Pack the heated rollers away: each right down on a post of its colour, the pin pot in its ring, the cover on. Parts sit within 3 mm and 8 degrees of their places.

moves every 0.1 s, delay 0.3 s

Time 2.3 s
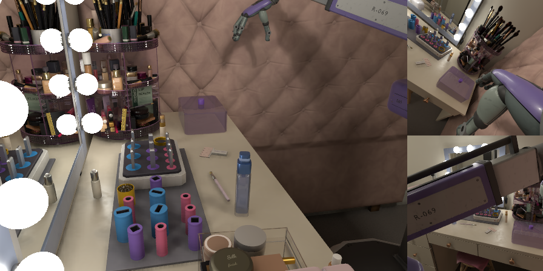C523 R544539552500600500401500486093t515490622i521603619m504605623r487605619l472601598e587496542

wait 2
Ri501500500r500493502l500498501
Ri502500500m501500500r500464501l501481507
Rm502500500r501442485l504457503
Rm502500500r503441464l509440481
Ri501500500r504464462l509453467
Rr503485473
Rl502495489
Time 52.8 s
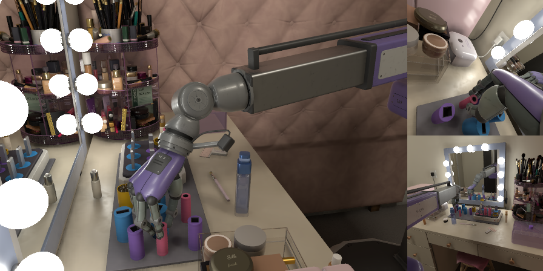C523 R481599369500600500440500420016t515531622i524561623m506562623r491532578l482533570e518546403

R501497501t500511497i499495499r500499496l502499496
R501494501t501511496i499494498m499493497r500499496l502499496
R501486502r500499496l501499496
R500476503r500499496l501499496
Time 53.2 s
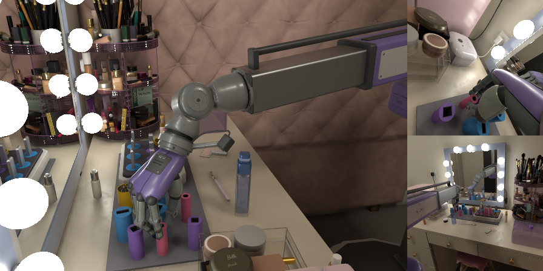C523 R481599369500600500440500420014t516533621i524562623m506562623r492531575l483531567e518546403

R500462508500501500500i499494499r500499496l501499496
R500452515t500511496r500499496l501500497
R501449528500503500500r500499496l500500498
R500455541500504500500t500512496i499493498r500499496l500500498
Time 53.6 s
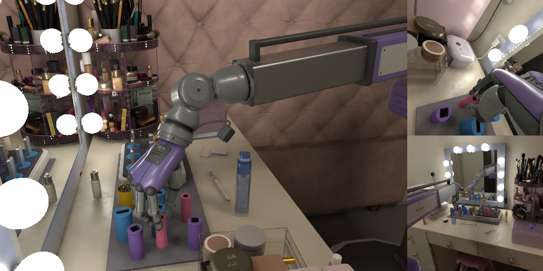C523 R481593369500600500440500420013t516533621i524562622m505561622r492530572l484530562e518542403

R500467552500505500500t501514495m500492497r500499496l500501498
R500480559500505500500t501516494i498492498m500491496r500500496
R500489562500506500500t501517494l500501499
R499494563500506500500i498491498m500490496r500500497
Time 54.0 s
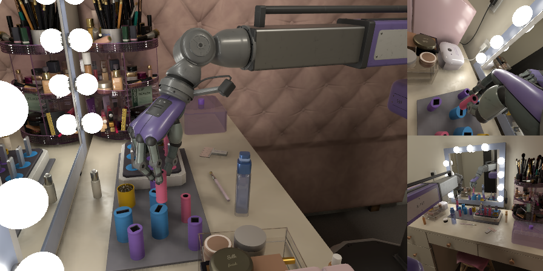C523 R481576381500600500437500423013t515533621i524561623m505561622r492529568l483530558e519527411

R499496563501506500500r500500497
R499497564501506500500
R500498561500506500500
R500499556500505500500
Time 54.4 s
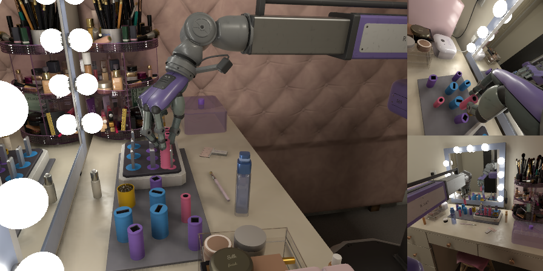C523 R481572404500600499431499428013t515533621i523561623m506561622r492528565l483531556e522523430

R500501543501504500500
R500503530
R501503516
R501501506500501500500
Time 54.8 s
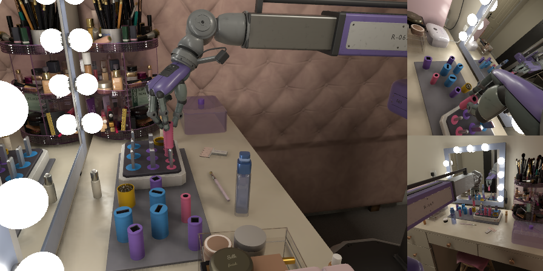C523 R480572426500600499426499433013t515533621i523560622m506561622r492528564l483531556e524522449

hold
hold
hold
hold
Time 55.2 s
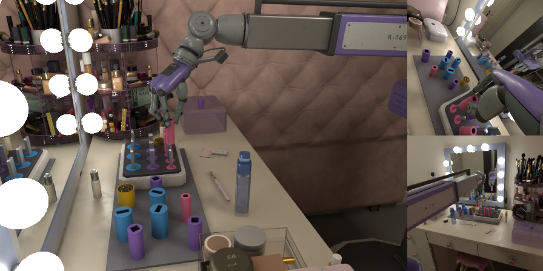C523 R480573432500600500425500434013t515533621i523560622m506561622r492528564l483531556e524523455

hold
hold
R501499500
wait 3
R500504501498500499500
R500509501497500499500
R500512501497500499500
R501513501
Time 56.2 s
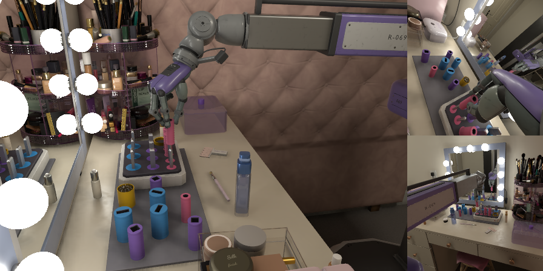C523 R480573432500600500424500435013t515533621i523560622m506561622r492528564l483531556e524523454

R501519501
R501525501
R501525500
R501521500
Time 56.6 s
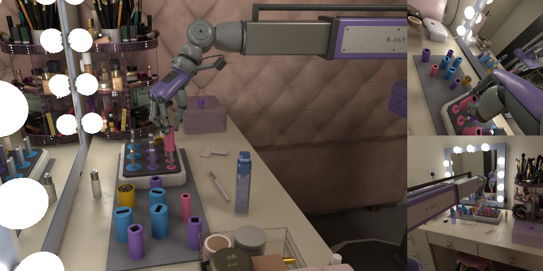C523 R480578432501600497424499435013t515533621i523560622m506561622r492528564l483531556e523527456

R501514501
R501507501
R501502501
R501501501
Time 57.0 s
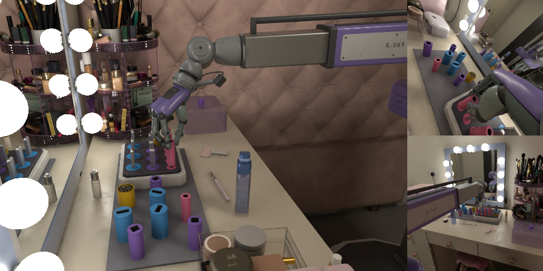C523 R480587432501600497424499435013t515533621i523560622m506561622r492528564l483531556e523535456

Ri499492498m500492497
hold
hold
Rt500509497i499496499m500495498r500500499
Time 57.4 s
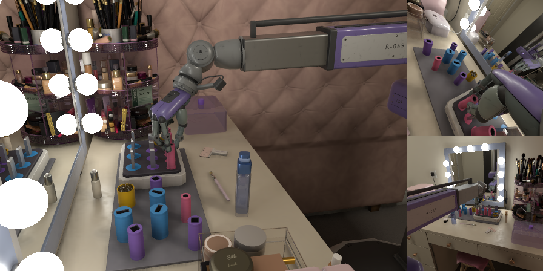C523 R480589432501600497424499435013t515533621i523560622m506561622r492528564l483531556e523537456

R501500501t500499500i499500500m500499500r500500501
Ri500501500m500501500r499500500
Rr500500499
Rt500499500i500501500m500501500r500500499
Rm500501500
R501498501t500495500i500506500m500505500r500500501
R501496500t500493500i500509499m500508499r499501505l500500502
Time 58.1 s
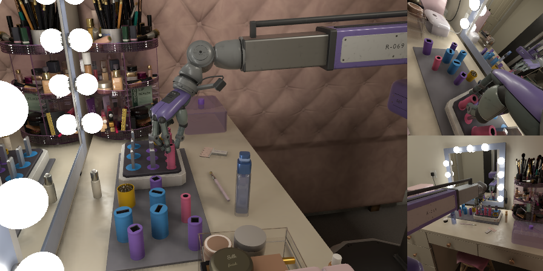C523 R480589432501600497424499435017t515531622i524563623m506563623r492528564l483531556e523538456

R501490498t500495500i500507500m500506500r499501506l500500509
R503485493i500503499l499501511
R506485481r500501503l499501506
R510490468501501500500i500499500r500501503
R513500458501502500500r500501503l500501502
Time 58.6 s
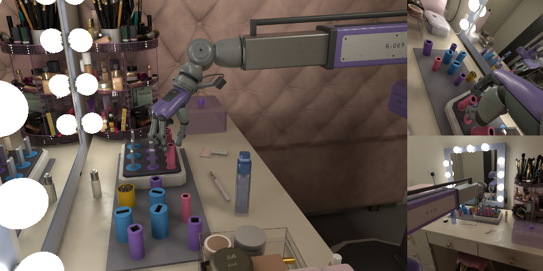C523 R480587431501600497424499435031t515525622i523571623m506570623r492529570l483531562e524537455

R515508452501502501500r500501503l500501503
R515514451501502501500r500501503
R515515451r500501503
R514515455501502500500l501500503
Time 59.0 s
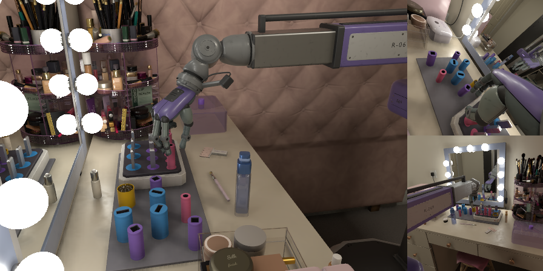C523 R484585419501600498423500436031t515524622i523570623m506571623r492531574l481532566e527533446

R513513460
R510509470500501501500
R507506479
R504503490
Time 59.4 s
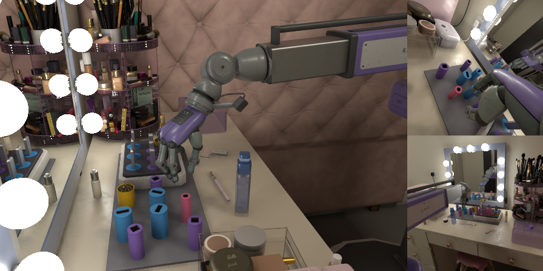C523 R490592398501600500422500438031t515524622i523570623m506571623r492532578l482532570e533539426

hold
hold
hold
hold
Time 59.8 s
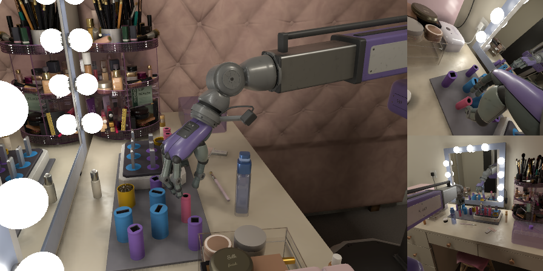C523 R491594392500600500421500438031t515524622i523570623m506571623r492532578l482532570e535541421

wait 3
R500506501t500503500i500497500m500496500
R500513501t500504500i500496500m500495500
R500515501t500504500i500496500m500495500
R501510501t500504500i500496500m500495500
R501505501t500503500i500496500m500495500
